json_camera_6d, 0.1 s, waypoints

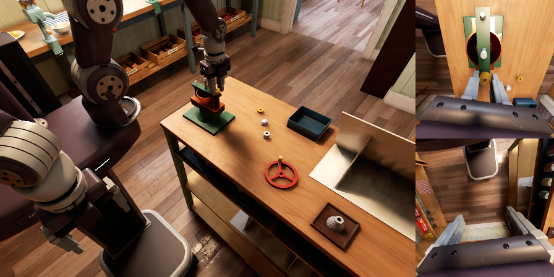R -209 167 446, 7 66 75, 66 -59 46, 94. L 33 -183 851, 7 66 75, 82 -47 33, 27. Base. Camera 693, -7 -66 -75
{"right": {"position": [-0.209, 0.167, 0.446], "rotation": [-0.747, -0.461, 0.479, 0.661, -0.591, 0.463], "gripper": 0.094}, "left": {"position": [0.033, -0.183, 0.851], "rotation": [-0.570, -0.591, 0.570, 0.818, -0.469, 0.332], "gripper": 0.027}, "base": [0.000, 0.000, 0.000]}

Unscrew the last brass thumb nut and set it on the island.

{"right": {"position": [-0.210, 0.167, 0.446], "rotation": [-0.747, -0.461, 0.479, 0.661, -0.591, 0.463], "gripper": 0.094}, "left": {"position": [0.033, -0.183, 0.851], "rotation": [-0.899, -0.281, 0.336, 0.431, -0.703, 0.565], "gripper": 0.000}, "base": [0.000, 0.000, -0.001]}
